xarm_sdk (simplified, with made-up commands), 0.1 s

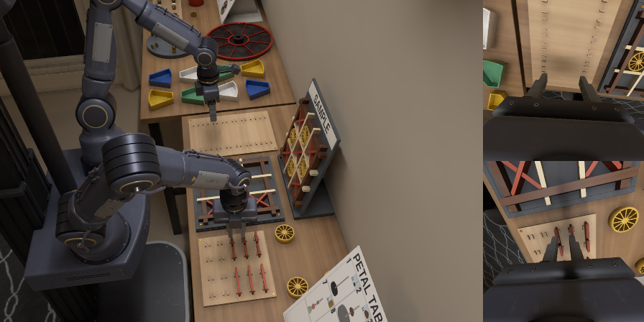R 424 -179 54, 0 0 -100, 99 -10 0, 22. L 401 274 112, 0 0 -100, 4 -100 0, 64. Base. Camera 372 -904 1073, 7 69 -72, 99 -13 -3
right.set_servo_cartesian([423.6, -179.1, 53.7, 179.9, -0.2, 84.0])
right.set_gripper_position(170)
left.set_servo_cartesian([401.2, 273.7, 111.7, -179.9, 0.1, 2.6])
left.set_gripper_position(493)
base.move(0.0, 0.0, 0.0)

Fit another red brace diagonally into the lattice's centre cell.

right.set_servo_cartesian([412.4, -196.0, 52.4, 179.9, -0.2, 89.2])
